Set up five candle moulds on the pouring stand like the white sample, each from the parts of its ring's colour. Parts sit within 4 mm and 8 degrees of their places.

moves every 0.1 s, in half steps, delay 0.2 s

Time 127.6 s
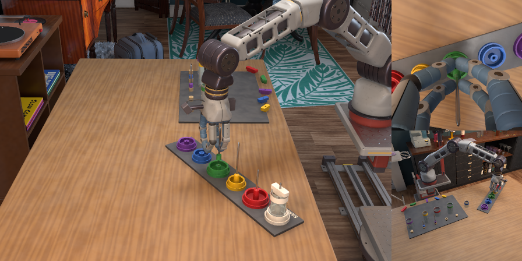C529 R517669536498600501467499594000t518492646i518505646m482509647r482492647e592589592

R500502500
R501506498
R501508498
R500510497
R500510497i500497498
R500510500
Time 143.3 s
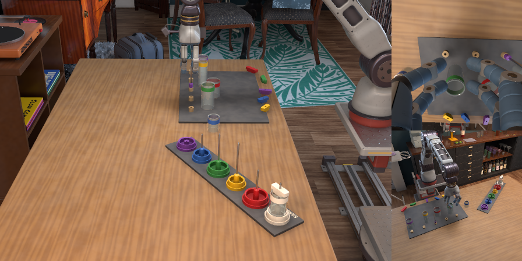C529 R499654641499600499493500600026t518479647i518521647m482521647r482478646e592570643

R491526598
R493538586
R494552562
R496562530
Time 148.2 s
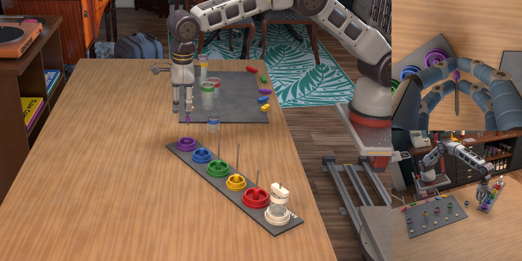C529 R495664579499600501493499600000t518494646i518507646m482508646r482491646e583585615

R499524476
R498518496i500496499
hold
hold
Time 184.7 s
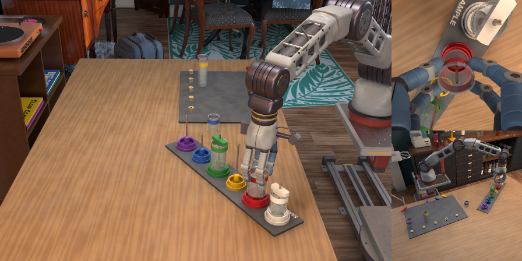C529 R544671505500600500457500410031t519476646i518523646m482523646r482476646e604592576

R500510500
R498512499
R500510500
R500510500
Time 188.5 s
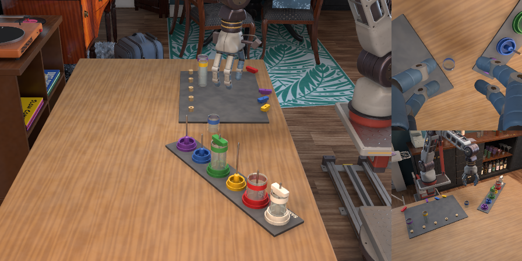C529 R528643592499600500457499410053t518465646i518534647m482534646r482466646e614557625

R479508606
R481508608
R481508608
R481510608
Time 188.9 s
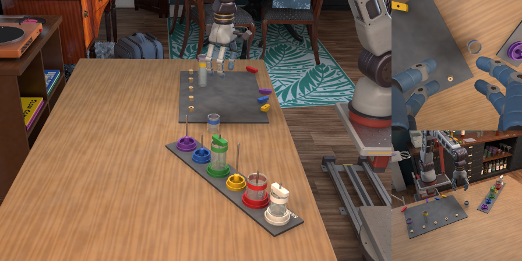C529 R524644616500600499457499410053t518465646i518534647m482534646r482466646e614556633

R479512606
R479512606
R479512606
R481514608
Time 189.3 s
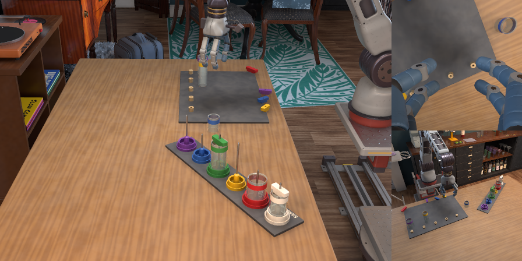C529 R519647642500600499457499410053t518465646i518534647m482534646r482466646e610557644

R481516608501500498500
R479518606
R481520605
R482522600
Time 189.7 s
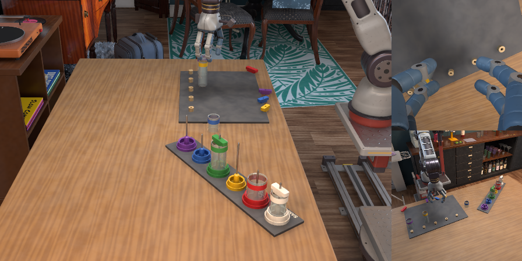C529 R515650662500600499457499410053t518465646i518534647m482534646r482466646e607559650

R484528587
R489532565
R494530536
R496524512
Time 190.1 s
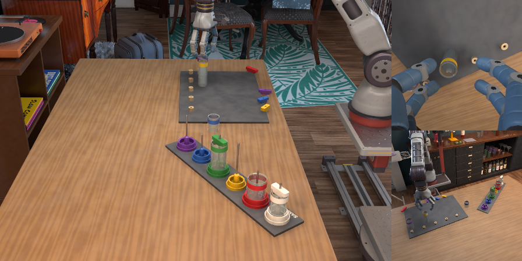C529 R512655683500600499457499410053t518465646i518534647m482534646r482466646e600565660

R500512500
R501504498
hold
hold
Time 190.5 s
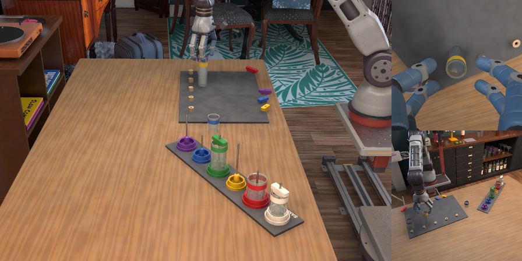C529 R511660686500600500457500410053t518465646i518534647m482534646r482466646e598567662

R500518500t500501501i500498500m500499501r500501501
R500534500t500504501i500494500m500495501r500505501
R500538500t500508500i500491500m500491500r500508500
R500528500t500510500i500489500m500489500r500511500
R500516500t500511500i500489500m500488500r500511500
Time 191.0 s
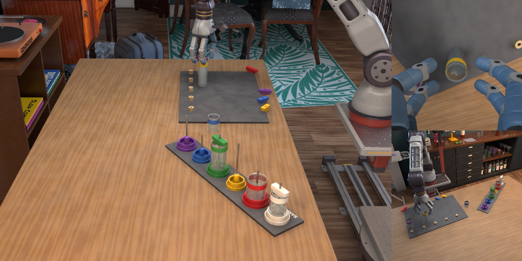C529 R511663686500600500457500410050t518467647i518533647m482533647r482467647e597568662

Rt500511500i500489500m500488500r500512500
Rt500505500i500494500m500494500r500507500
Rt500505500i500494500m500494500r500506500
Rt500503500i500496499m500496499r500503499
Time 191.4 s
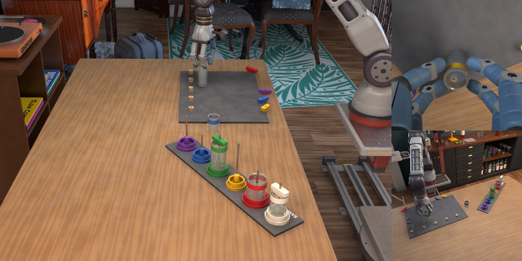C529 R511667686500600500457500410024t518480647i518520647m482520647r482479647e596568663

Rt500506498i500491497m500490497r500508497
Rt500502500i500498500m500498500r500502500
Rt500503499i500496499m500496499r500504499
R500496500t500506498i500492497m500491497r500509497
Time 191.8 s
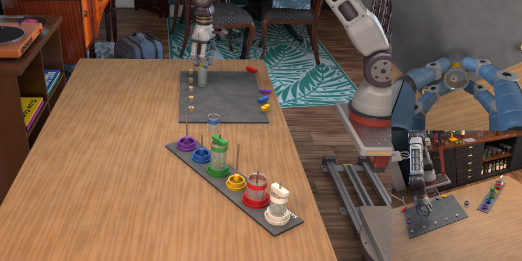C529 R511667686500600500457500410013t518485647i518514646m482514647r482485646e596568663

R500484497t500509496i500487494m500487494r500513494
R500468490t500507497i500489496m500489495r500511496
R507458459i500491497m500491497r500509497
R510456426t500507497i500490496m500490496r500510496
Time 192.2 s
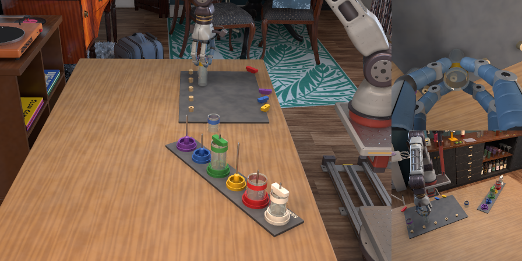C529 R511665685500600500457500410010t518486646i518512646m482512646r482487646e597567662

R513462403i500489496r500511496
R514468396i500490496
R515470394r500510496
R512470395500500500500
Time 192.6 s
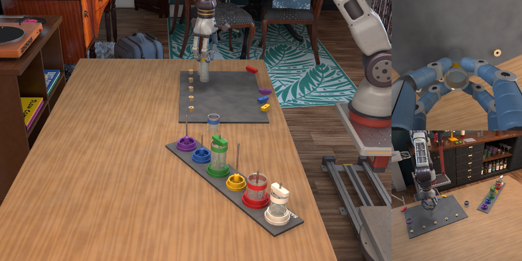C529 R514656669500600500457500410009t519487646i518512646m482512646r482487646e603562653

R513472393
R513474393
R515476394
R513474393
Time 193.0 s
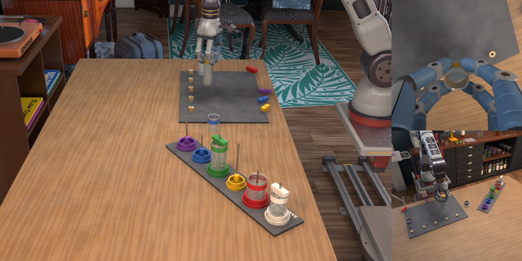C529 R516650648500600501457500410009t519487646i518512646m482512646r482487646e607559646

R513474393
R513476393
R513478393
R513478393
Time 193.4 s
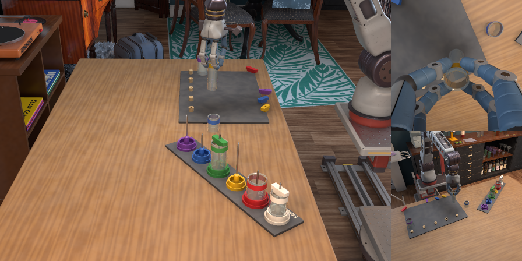C529 R519645625500600501457501410009t519487646i518512646m482512646r482487646e610558637

R513478393
R513478393
R513480393
R516480393
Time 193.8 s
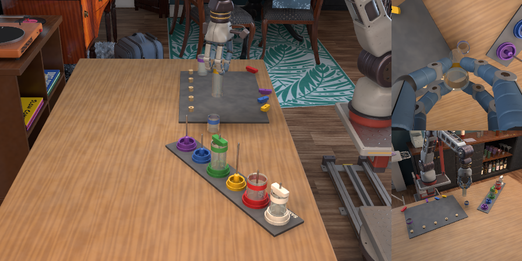C529 R522640602500600501457501410009t519487646i518512646m482512646r482487646e611558629

R515480392
R513480393
R513482393497500500500
R515482392
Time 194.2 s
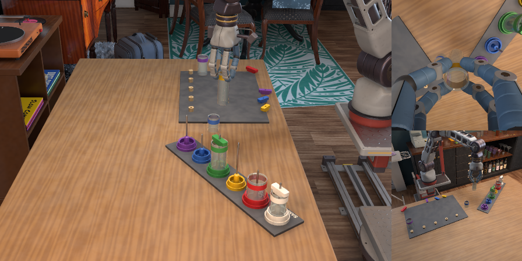C529 R525635575500600501457501410009t519487646i518512646m482512646r482487646e609562616

R515484392
R513486390
R513488390
R515490392
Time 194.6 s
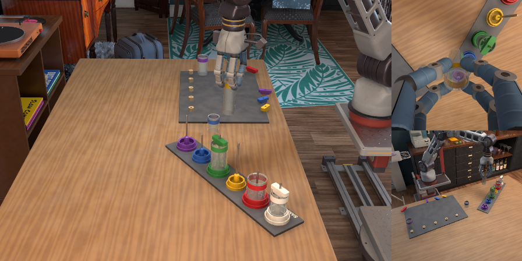C529 R528632555500600500457500410009t519487646i518512646m482512646r482487646e607567608

R514496396
R511508402
R508534429
R505562461
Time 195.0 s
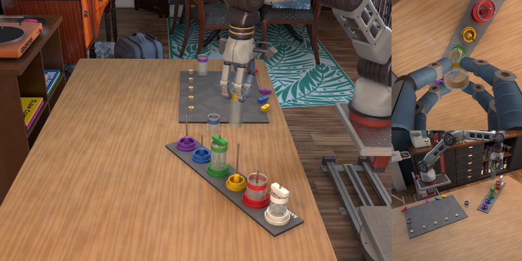C529 R531629531500600500457500410009t519487646i518512646m482512646r482487646e602579593

R502584484
R501600496
R499594502t499506498i501489496m501490496r501511496
R499576502
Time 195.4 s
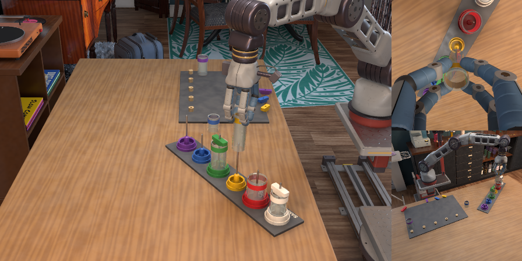C529 R533642520500600500457500410009t519487646i518512646m482512646r482487646e601585586

R500552500
R500532500i501490496m501490496r501510496
R500514500
Rt500506498i501491497m501491497r501509497
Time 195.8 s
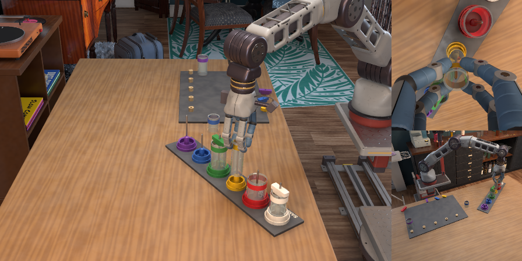C529 R533659521500600500457500410010t518486646i518512646m482512646r482487646e600586586

Ri501492497m501492497r501509497
Rt500505498i501492497m501492497r501509497
Ri501492497m501493497r501508497
R500504500t500504498i501493497m501493497r501507497
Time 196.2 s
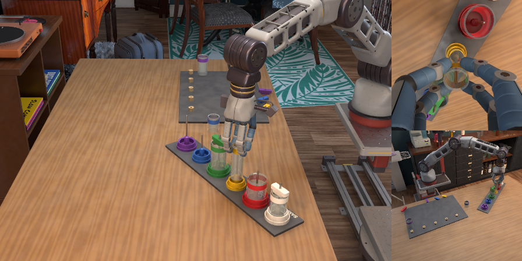C529 R532661521500600500457500410010t518486646i518512646m482512646r482487646e600586586

R502508501i501493497m501494497r501507497
R500510503i501493497m501494497r501507497
R499510502t499506498i501491496m501491496r501510496
R499512502t499507498i501489496m501489496r501511496
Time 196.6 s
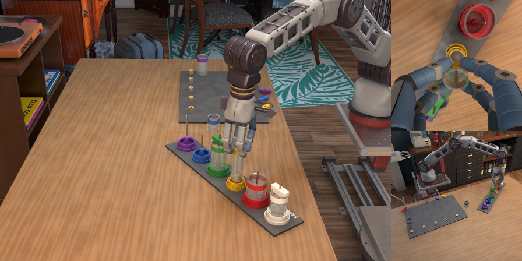C529 R533662521500600500457500410010t519486646i518512646m482512646r482487646e600586586

R500510500i501489496m501489496r501512496
R500510500t500507497i501489495m501489496r501512495
R500510500i501490496m501490496r501511496
R500510500t500506498i501491497m501491497r501509497
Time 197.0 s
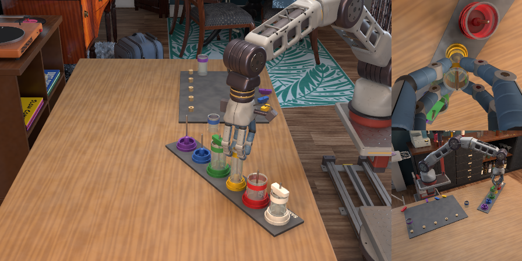C529 R532664521500600500457500410009t518486646i518512646m482512646r482487646e600586586

R500510500i501492497m501492497r501509497
Rt499505498i501491497m501492497r501509497
Ri501492497m501492497r501508497
Rt499504498i501493497m501493497r501507497
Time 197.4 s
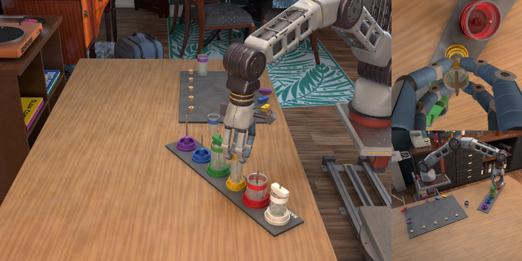C529 R532666521500600500457500410009t518487646i518512646m482512646r482487646e600586586

Rt500504499i501493498m501494498r501507498
Rt500503499i501495498m501495498r501505498
Rt500501500i500498500m500498500r500502500
R501500498t500500499i500501500m500500499r500499500
Rt500499500m500501500
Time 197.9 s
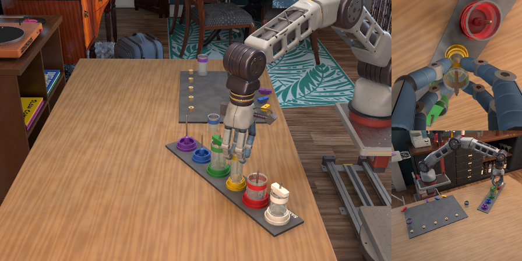C529 R532666521500600500457500410011t518486646i518513646m482513646r482486646e600586586

R500498500
Rt500499500i500501500m500501500r500499500
R500494500t500497500i500503500m500503500r500497500
R500482500t500492500i500509500m500509500r500492500
R500464500t500487500i500514500m500513500r500487500
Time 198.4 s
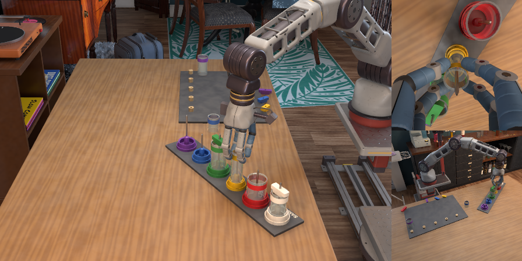C529 R533666521500600500457500410013t518485646i518514646m482514646r482485646e600586586

R499438502t500488500i500513500m500513500r500487500
R499422507t500490500i500512500m500512500r500489500
R497432533t500491500i500510500m500511500r500490500
R490456561t500493500i500508500m500508500r500492500
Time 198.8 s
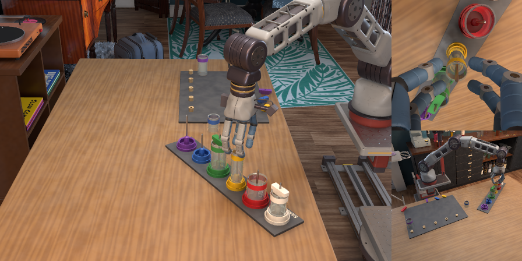C529 R532658521500600500457500410038t518472646i518526647m482526646r482474646e601585586

R484484587
R483506599
R482518603
R483524602m500501500
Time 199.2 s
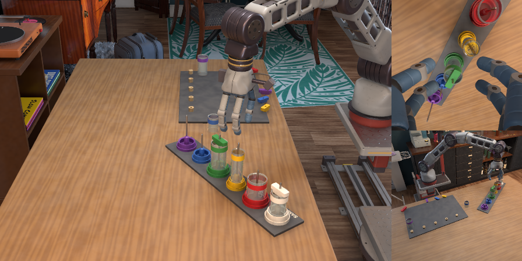C529 R530648536500600500457500410057t518463646i518536647m482536646r482464646e603574598

R483528602
R483532599
R483534599
R483536599
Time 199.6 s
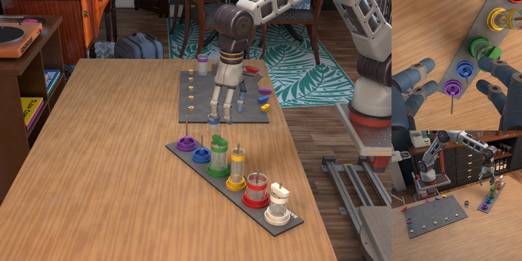C529 R526654558500600499457499410058t518463646i518537646m482537646r482463646e604568609

R483536599
R484538597
R485538596
R485540593
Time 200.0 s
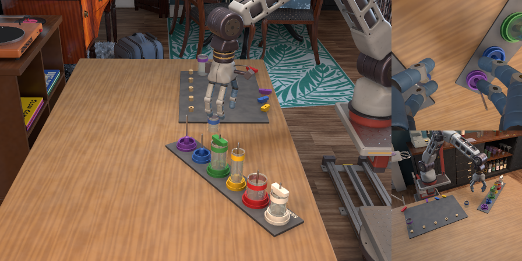C529 R523661577500600499457499410058t518463646i518537646m482537646r482463646e604566616

R486538578
R490536558
R495530532
R498524512
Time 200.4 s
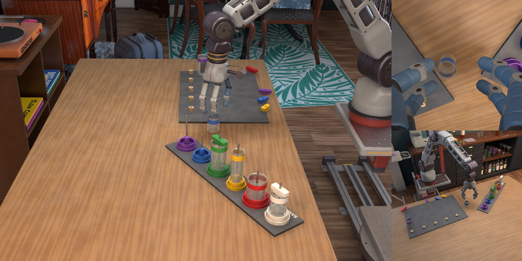C529 R520669596500600499457499410058t518463646i518537646m482537646r482463646e601565624

R499512502
hold
hold
hold
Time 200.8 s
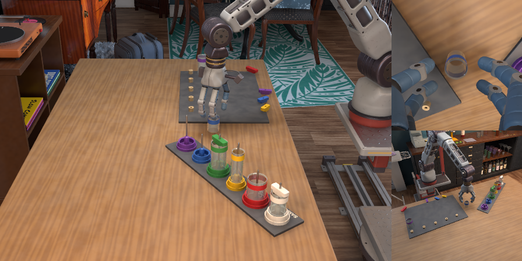C529 R519674601500600500457500410058t518463646i518537646m482537646r482463646e599566625

R500512500
R500524500
R500528500
R500524500
